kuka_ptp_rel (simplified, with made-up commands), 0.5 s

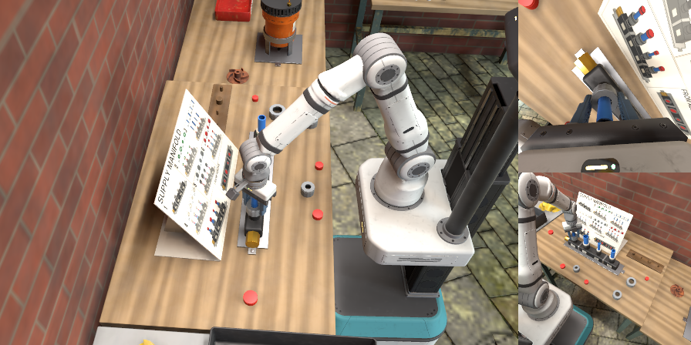R joints -15 19 117 -1 43 -38, 496 117 99, 0 -1 -100, 81 -59 1, 46. Torso joints 429. Base. Camera 476 941 1276, 1 -63 -78, -100 -2 1

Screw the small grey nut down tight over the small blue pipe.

PTP_REL {A1 0.21, A2 0.15, A3 -0.14, A4 0.17, A5 0.14, A6 57.85}
GRIP(41.3)
